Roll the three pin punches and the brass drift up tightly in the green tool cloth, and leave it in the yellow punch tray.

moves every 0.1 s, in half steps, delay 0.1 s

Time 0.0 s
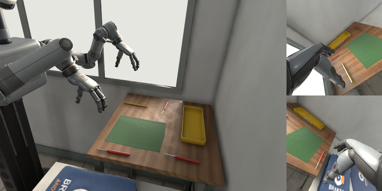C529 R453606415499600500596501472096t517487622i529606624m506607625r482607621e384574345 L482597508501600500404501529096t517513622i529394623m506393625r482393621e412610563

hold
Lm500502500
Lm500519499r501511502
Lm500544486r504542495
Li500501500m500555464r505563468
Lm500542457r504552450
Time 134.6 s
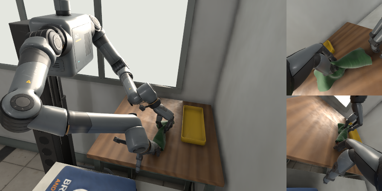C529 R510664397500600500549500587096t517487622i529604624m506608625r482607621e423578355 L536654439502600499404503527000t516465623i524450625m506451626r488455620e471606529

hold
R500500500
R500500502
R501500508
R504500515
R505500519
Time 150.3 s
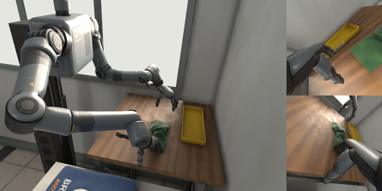C529 R512664405500600500549500587096t517487622i529606623m506607625r482607621e425581356 L542648487500600500405500532085t516504624i528402625m506402625r483402621e444619539

R498498498i500499500 L500500498t500501500i500499500m500499500r500499500
R494494487t500502501r500495500e497484492 L496502483e507498505
R492484475500502500500t500508502i500495501m500497500r501494500 L493504467e519494511
R493454479500506500500t500501501i500499501m500498500r500499500 L491508448r500499500e527490512
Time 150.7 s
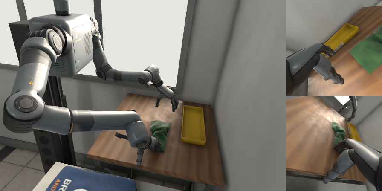C529 R511663403500600500550500587096t517488622i529605624m506607625r482604621e424579356 L542648485500600500405500532087t516505624i528401625m506401625r483402621e444619540

R497432490500510500500r500503500 L489510436500498500500e527492498
R506450503500522500500i500502500 L489508438e524494489
R512482516500532500500 L489506448e523492493
R515498520500536500500 L493506463e517494492
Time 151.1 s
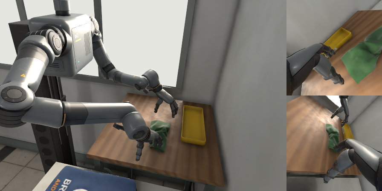C529 R511652401500600500560500580096t517489622i529605624m506605625r482605621e421572352 L540650472500600501405500531087t516505624i528401625m506401625r483401621e450617540

R517500523500538500500 L495506475e507498491
R517500521500538500500
R515500520500538500500 L499498496
R515500520500538498500
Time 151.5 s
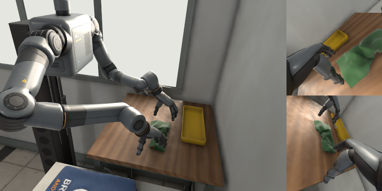C529 R515652406500600500580500560096t517489622i529604624m506605625r482605621e419577354 L539651467500600500405500531087t516505624i528401625m506401625r483401621e452617538

R515500520500538498500
R516498518500538500500
R516500518500538500500
R515500520500538500500
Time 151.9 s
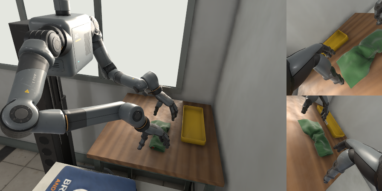C529 R518652410500600500594500534096t517489622i529604624m506605625r482605621e417588360 L539651467500600500405500531087t516505624i528401625m506401625r483401621e452617538

R515500520500538500500
R516498518498538498500
R516500518498536500500
R514500518500532500500
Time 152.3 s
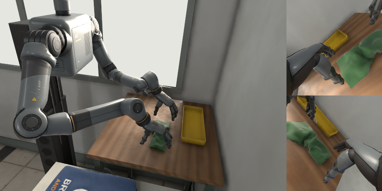C529 R522652414500600500600500505096t517489622i529604624m506605625r482605621e418600369 L539651467500600500405500531087t516505624i528401625m506401625r483401621e452617538

R512498516500528500500
R508500511498520500500
R505500509500512500500
R501500504500506500500
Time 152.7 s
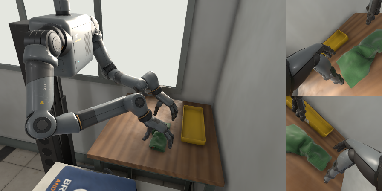C529 R524652417500600500599500487096t517489622i529604624m506605625r482605621e421606376 L539651467500600500405500531087t516505624i528401625m506401625r483401621e452617538

L500500500
R500500500
hold
R500502500t500503502i500498501m500498500r500498500 L500502500498498500500
R500510502502506498500t500505502i500499501m500499500r500496500 L501514496494498499500
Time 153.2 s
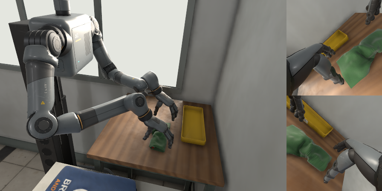C529 R525652417500600500599500485096t517489622i529604624m506605625r482605621e421607377 L539651467500600500405500531087t516505624i528401625m506401625r483401621e452617538

R499518504505512497500t500512503i500495501m500497500 L501526492492500499500
R499524506507514495500t500499500i500498500m500501500 L501534492492500499500
R499526504507514495500t500506501i500496501m500497500 L501536494492498499500e497500508
R498534502505512497500t500495499i500504499m500498500 L501534496e501498510
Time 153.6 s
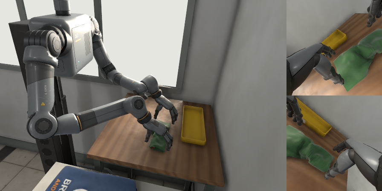C529 R525656418503600504597498477088t517495624i528597626m506603625r483601621e420609380 L539657465501600495405502530087t516505624i528401625m506401625r483401621e451617538

R500536502502506498500t500503501i500503499m500499500 L500526500498500500500
R500530502t500509502i501500500m500498500 L500520500
R500522500t500515502i500495501m500497500 L500516500
R498512500t500511501
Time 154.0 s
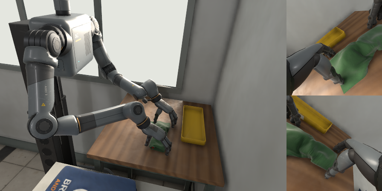C529 R525662419504600505596498473082t517501626i528598626m506601625r483601621e418611383 L540662465501600493405503530088t516506624i528401625m506401625r483401621e451617539

R500504500t500489498i500504499m500501500 Lt501500500
Rt500484497i501506498
Rt500482496
Rt500489497
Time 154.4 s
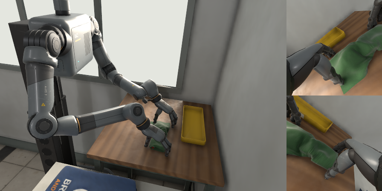C529 R525663419504600505596498473089t517494624i528599625m506600625r483601621e418611383 L540662465501600493405503530088t516506623i528401625m506402625r483401621e451617539

Rt500497499 Lt502499500m500499500
R500500500t500503501i500495500m500496500r500495500 Lt501494500i500505500m500505500r500505500
R500502500t500504501
R500504500t500507501i500495500m500496500r500495500 L500504502t500493500r500505500
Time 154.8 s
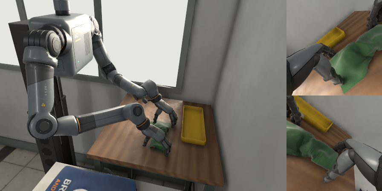C529 R524664419504600505596498473092t517490623i528597625m506599625r483599621e418611383 L539662465501600493405503530085t517505623i528404625m506403624r483404621e451617539

Rt500507501i500496500m500495500r500495500 Lt500493501i500504500m500505500r500505500
R500506500t500507500i500496500r500495500 Lt500492501i500504500m500505500r500505500
Rt500505500i500496500m500495500r500495500 L502504500i500504500m500505500r500505500
R498506500t500506500i500496500m500495500r500495500 Lt500494500i500504500m500505500r500505500
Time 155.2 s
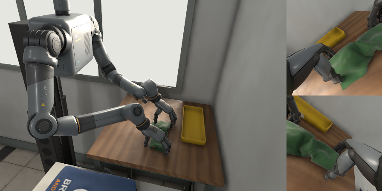C529 R524664419504600505596497473082t517496623i528592625m506596624r483593621e418611384 L539662465501600493405503530074t517500623i528409625m506409624r484410621e451617539

Rt500507500i500496500m500495500r500495500 Lt500495500i500504500m500505500r500505500
Rt500507500i500496500m500495500r500495500 Lt500495500i500504500m500505500r500505500
Rt500508501i500496500m500495500r500495500 Lt500494500i500504500m500505500r500505500
R500504500t500508501i500496500m500495500r500495500 Lt500494500i500504500m500505500r500505500
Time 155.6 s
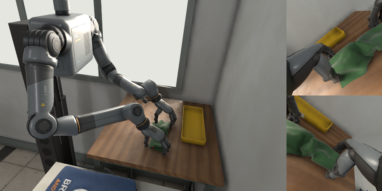C529 R524664419504600505596498473073t517500623i527587625m506591624r484587621e418611384 L539662465500600493405502530066t516497623i527414625m506415624r484416621e451617539

Ri500496500m500495501r500495500 Lt500494500i500505500m500505500r500505500
Ri500495500m500495500r500495500 Lt500494500i500505500m500505500r500505500
Ri500495500m500495500r500495500 Lt501494500i500505500m500505500r500505500
Rt500505500i500495500m500495500r500495500 Lt501493500i500505500m500505500r500505500
